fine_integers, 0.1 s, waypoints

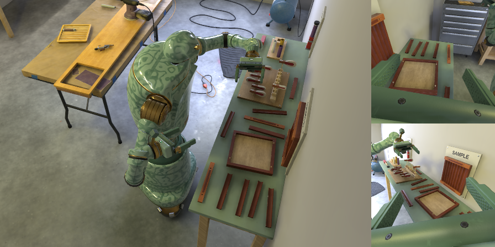R 264 -335 337, 60 80 -7, 76 -54 35, 110. L 432 133 290, 13 -95 -28, -98 -8 -17, 110. Camera 534 -1089 1361, -21 61 -76, 94 33 0
26404,-33537,33690,-16432,-12295,-18371,11000,43231,13291,29000,14340,-14943,12540,11000

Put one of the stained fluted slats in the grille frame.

26345,-33541,33725,-16417,-12301,-18372,11000,41027,9725,24355,15263,-16504,10103,11000
